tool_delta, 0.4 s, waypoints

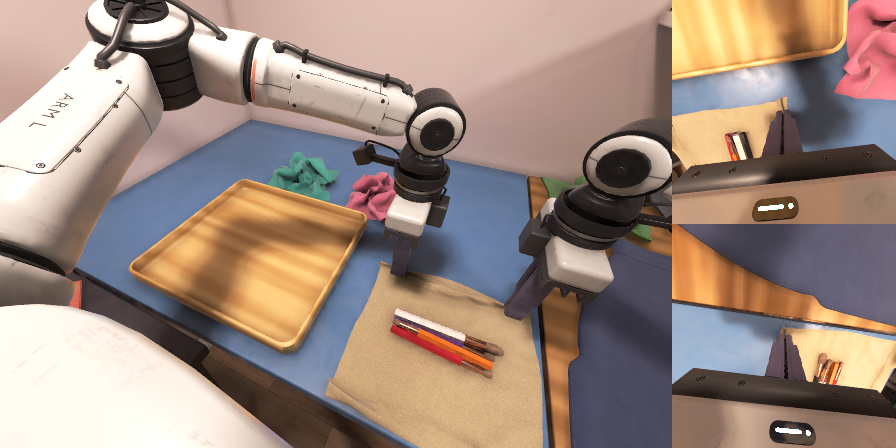R 278 385 233, 0 100 0, -42 1 -91, 2. L 112 385 314, 1 100 0, 42 0 91, 2. Base. Head 32 42. Camera 398, 0 67 74, 100 0 0

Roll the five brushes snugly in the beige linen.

R500495497498500500502 L501505498501500500501 B500500500 E501500
